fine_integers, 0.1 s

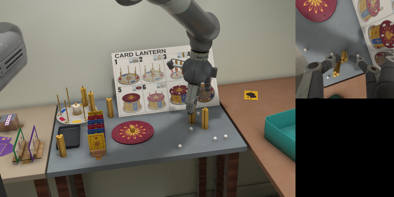R 614 -427 73, 3 12 -99, 97 -23 0, 26, tips 0 -27 175, 30 122 159, 0 23 177, -30 123 158. Camera -506 -407 688, 88 11 -46, 9 -99 -6
61384,-42741,7293,-24028,-18936,-1443,2634,0,-2660,17512,3034,12210,15937,0,2304,17727,-3034,12291,15804

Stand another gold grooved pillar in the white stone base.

61398,-42741,7254,-24039,-18940,-1446,2913,0,-2595,17603,3034,12461,15696,0,2285,17828,-3034,12392,15696
